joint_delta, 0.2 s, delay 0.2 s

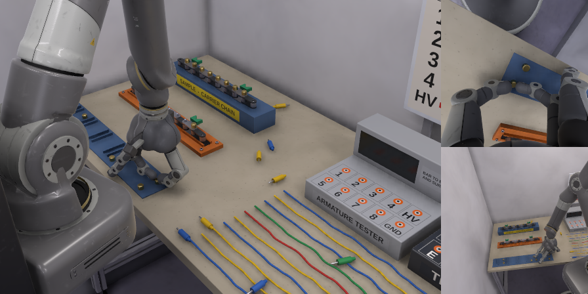R joints -1 29 17 137 -21 18 -71, 401 122 814, -1 7 -100, -14 99 7, 6, tips 0 -17 158, 30 105 172, 0 12 160, -30 111 168. Torso joints 748. Camera -289 -621 1557, 65 52 -55, 61 -79 -3

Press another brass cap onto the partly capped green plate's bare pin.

R518468524489516549494494t500506497i500504497m500488493r500487508
